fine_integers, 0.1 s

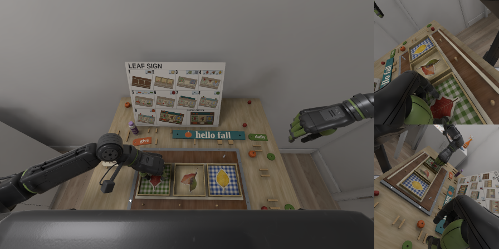R 310 -365 996, 0 0 -100, 1 100 0, 14, tips 15 26 124, 15 67 125, 6 43 74, -10 40 66, -21 39 59. L 227 118 841, -12 1 -99, 1 100 1, 26, tips 15 -16 124, 15 -69 125, 6 -45 64, -10 -42 57, -22 -41 52. Base. Head 0 56. Camera 92 -1 1407, 56 0 -83, 0 -100 0
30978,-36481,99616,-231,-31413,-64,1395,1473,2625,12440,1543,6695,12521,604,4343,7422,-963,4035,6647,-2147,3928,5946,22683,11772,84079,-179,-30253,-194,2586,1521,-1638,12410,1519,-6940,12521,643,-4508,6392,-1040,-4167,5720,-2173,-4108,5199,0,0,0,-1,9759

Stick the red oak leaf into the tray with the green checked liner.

30971,-36476,99620,-231,-31399,-63,1442,1470,2610,12471,1523,6737,12525,641,4348,7413,-965,4022,6588,-2048,3895,5964,22653,11764,83956,-129,-30238,-202,1039,1569,-2429,12308,1603,-6184,12360,644,-4466,6396,-1059,-4187,5703,-2105,-4025,5267,12,0,-1,20,9768
